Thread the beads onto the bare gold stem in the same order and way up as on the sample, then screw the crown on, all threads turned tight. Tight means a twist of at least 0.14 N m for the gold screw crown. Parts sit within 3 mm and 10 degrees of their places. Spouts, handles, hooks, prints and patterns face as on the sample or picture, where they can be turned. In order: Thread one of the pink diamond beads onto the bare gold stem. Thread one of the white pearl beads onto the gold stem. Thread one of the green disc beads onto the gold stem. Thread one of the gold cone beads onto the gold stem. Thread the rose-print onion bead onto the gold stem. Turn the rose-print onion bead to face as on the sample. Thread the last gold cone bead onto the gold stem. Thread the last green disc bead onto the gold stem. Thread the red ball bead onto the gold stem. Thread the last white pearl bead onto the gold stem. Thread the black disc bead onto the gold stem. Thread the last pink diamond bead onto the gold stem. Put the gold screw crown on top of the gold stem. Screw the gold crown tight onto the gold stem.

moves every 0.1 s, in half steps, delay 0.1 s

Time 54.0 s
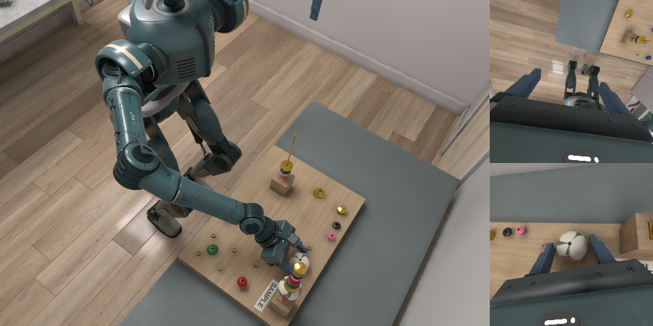C556 R557766351567571476467500406066e453697378 L565668494501600500443500418110e545644561

hold
R500500500500500500497
hold
R500500500500500500497
hold
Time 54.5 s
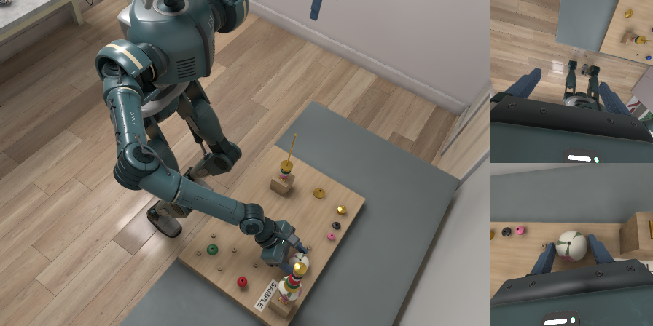C556 R557766351567571476467500406063e453698378 L565668494501600500443500418110e545644561

R500498500500500500497
hold
R500500500500500500497
hold
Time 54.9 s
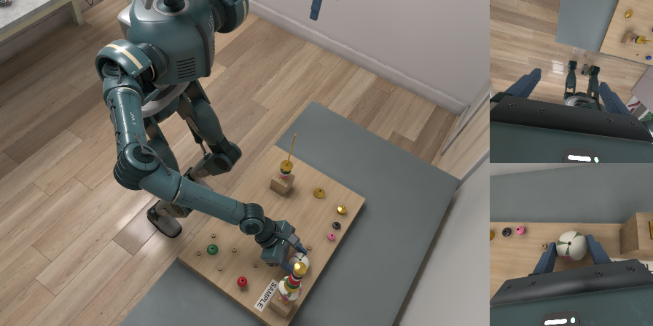C556 R557766351567571476467500406057e453698378 L565668494501600500443500418110e545644561

R500500500500500500497
hold
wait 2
R500478500
R498456503500502500500
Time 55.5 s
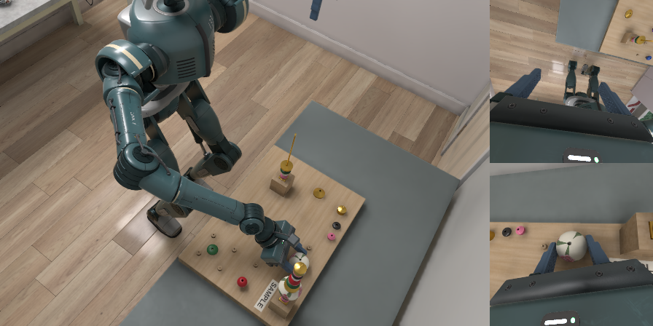C556 R557766351567571476467500406054e453698378 L565668494501600500443500418110e545644561

R489442524500504500500
R479440546500508500500e463472495
R471442562500510500500
R466448574502512501500
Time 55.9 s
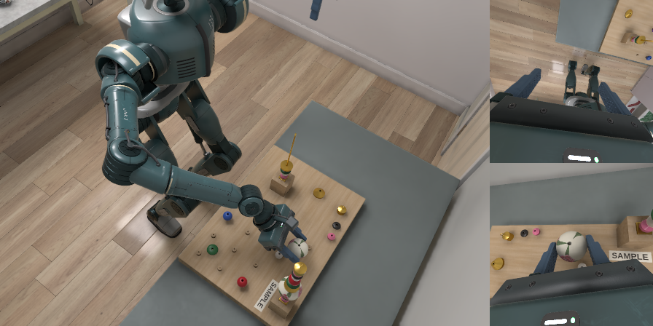C556 R553753357566570473462500407054e447692378 L565668494501600500443500418110e545644561

R465452580502514501500
R465452580500514500500
R465450580500512500500e482470505
R465452580502512501500e495468508
